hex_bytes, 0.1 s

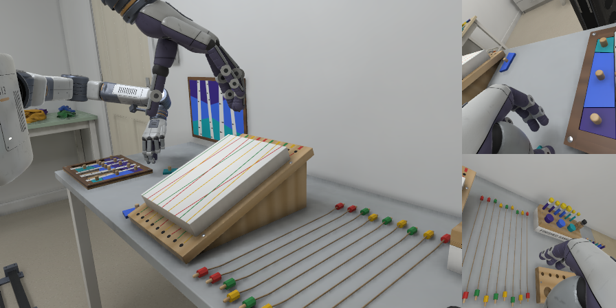R -56 66 511, 0 100 0, 97 0 24, 96, tips 15 -12 123, 21 106 124, 4 106 125, -13 107 122, -28 104 102. L -295 339 1226, 1 100 -1, 13 1 99, 26, tips 15 -26 124, 24 -67 125, 6 -67 125, -10 -40 66, -21 -39 60. Base. Camera 397, -1 27 96, 100 5 0

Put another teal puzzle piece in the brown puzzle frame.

80080080080080080000080080080080080080080080080080080080080080080077583C8358048038A4B99800800800800800800800800800800800800800800800800800800
